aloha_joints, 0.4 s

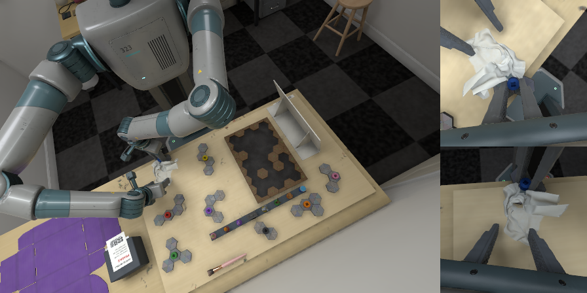R joints 95 42 -125 108 -66 66 66, 437 -228 866, -45 13 -88, 25 97 1, 60. L joints 93 -16 -113 110 81 -66 82, 332 -186 877, 4 -4 -100, -71 -70 0, 23. Torso joints 749. Base. Camera 778 36 1700, -40 5 -91, 43 89 -14
[1.629, -0.280, -1.975, 1.912, 1.419, -1.149, 1.433, 0.18, 1.656, 0.735, -2.184, 1.877, -1.154, 1.155, 1.158, 0.47, 0.749, 0.000, 0.000, 0.000]

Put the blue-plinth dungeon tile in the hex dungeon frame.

[1.656, -0.293, -1.969, 1.991, 1.412, -1.150, 1.522, 0.00, 1.660, 0.732, -2.188, 1.879, -1.159, 1.157, 1.170, 0.47, 0.745, 0.000, 0.000, 0.000]
